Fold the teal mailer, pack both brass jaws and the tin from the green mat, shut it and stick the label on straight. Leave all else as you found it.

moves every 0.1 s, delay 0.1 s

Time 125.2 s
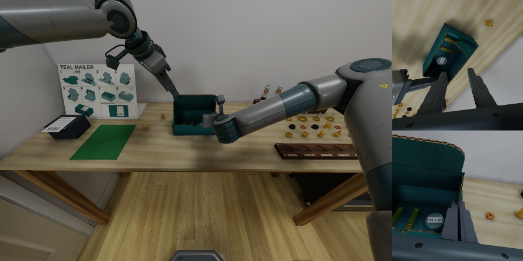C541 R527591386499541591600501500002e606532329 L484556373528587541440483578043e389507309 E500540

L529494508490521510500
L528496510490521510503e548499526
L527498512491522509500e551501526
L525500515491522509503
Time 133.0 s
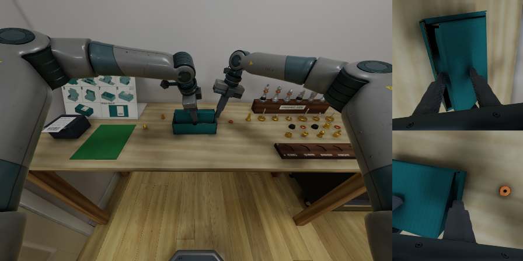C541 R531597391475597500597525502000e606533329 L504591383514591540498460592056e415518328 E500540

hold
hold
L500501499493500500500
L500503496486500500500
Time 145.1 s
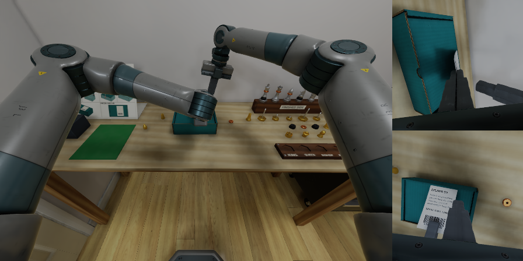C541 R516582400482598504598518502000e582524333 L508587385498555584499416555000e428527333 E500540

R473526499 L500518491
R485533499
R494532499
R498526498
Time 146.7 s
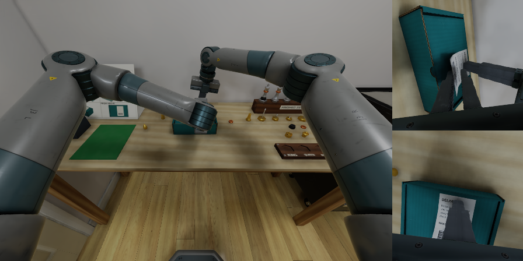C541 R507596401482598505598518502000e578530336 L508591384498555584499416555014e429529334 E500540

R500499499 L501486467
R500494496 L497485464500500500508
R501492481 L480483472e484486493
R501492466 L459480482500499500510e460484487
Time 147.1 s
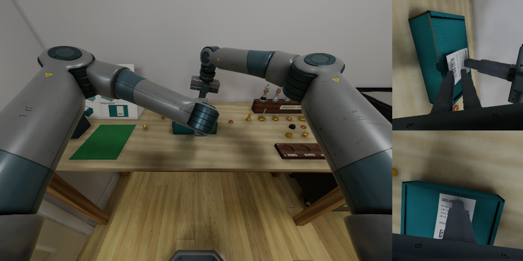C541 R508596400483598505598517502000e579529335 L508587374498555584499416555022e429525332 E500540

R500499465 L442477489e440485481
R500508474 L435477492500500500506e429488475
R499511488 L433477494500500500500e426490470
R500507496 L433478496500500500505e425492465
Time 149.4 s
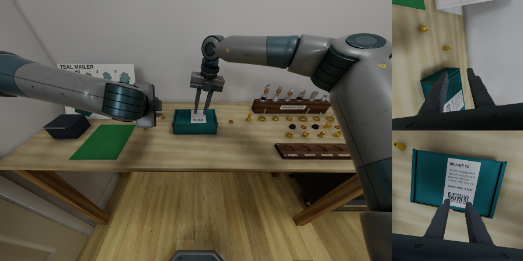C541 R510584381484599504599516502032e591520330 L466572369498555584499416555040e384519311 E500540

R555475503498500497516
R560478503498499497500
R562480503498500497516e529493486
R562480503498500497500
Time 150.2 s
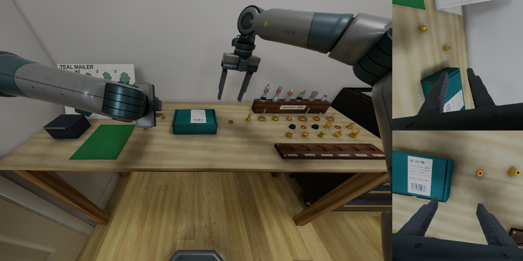C541 R543569384490599500599510502080e607514322 L466572369498555584499416555040e384519311 E500540

R502498499500500499500
hold
hold
R500499499
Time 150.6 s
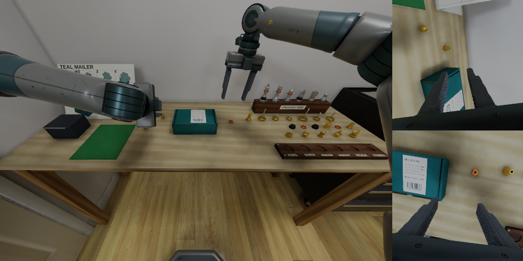C541 R545569384491600500600509502080e608514321 L466572369498555584499416555040e384519311 E500540

hold
hold
hold
hold
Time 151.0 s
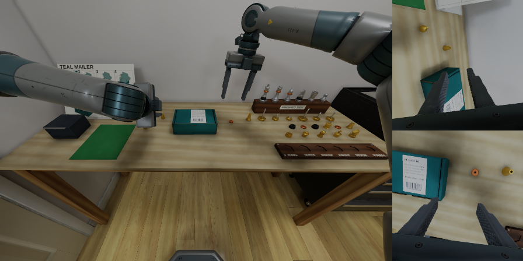C541 R545569384491600500600509502080e608514321 L466572369498555584499416555040e384519311 E500540

hold
hold
hold
hold
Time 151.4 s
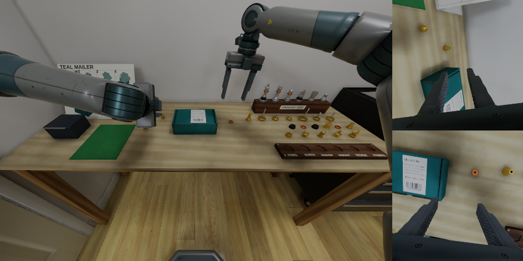C541 R545569384491600500600509502080e608514321 L466572369498555584499416555040e384519311 E500540

done
